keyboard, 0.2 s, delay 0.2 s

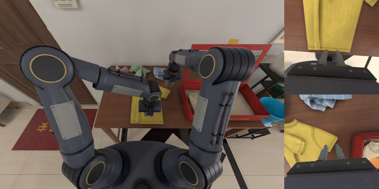R 186 566 487, 0 100 0, 100 0 -1, 26. L 38 565 263, 0 100 0, 100 0 -1, 26. Base. Head 0 54. Camera 649, 0 81 58, 100 0 0

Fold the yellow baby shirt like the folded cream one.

R> d1 f7 w2 L> d18 f6 s2
